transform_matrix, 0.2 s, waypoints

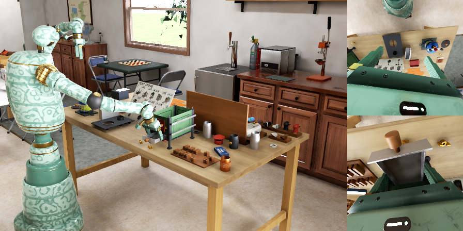R 611 -441 74, 34 16 -93, -42 91 0, 89. L 309 170 499, 0 0 -100, 0 100 0, 110. Base. Camera -164 -2338 872, 41 86 -31, 90 -43 0
right matrix: -0.840 -0.419 0.344 0.611 -0.389 0.908 0.156 -0.441 -0.378 -0.003 -0.926 0.074; gripper: 0.089
left matrix: -1.000 0.000 -0.001 0.309 0.000 1.000 0.000 0.170 0.001 0.000 -1.000 0.499; gripper: 0.110
base: 0.000 0.000 0.000

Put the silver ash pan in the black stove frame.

right matrix: -0.840 -0.419 0.345 0.610 -0.388 0.908 0.157 -0.440 -0.379 -0.002 -0.926 0.073; gripper: 0.110
left matrix: -1.000 0.000 0.000 0.309 0.000 1.000 0.000 0.170 0.000 0.000 -1.000 0.499
